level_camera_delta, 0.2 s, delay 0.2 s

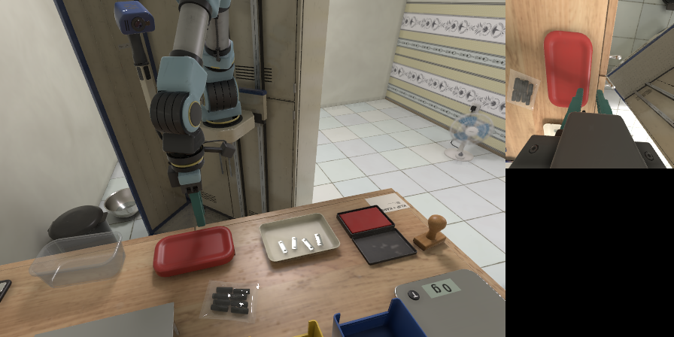R -143 407 432, 0 100 -1, -21 0 98, 25. Camera 474, -3 55 83, 100 6 0

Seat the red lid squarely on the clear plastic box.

R497508496
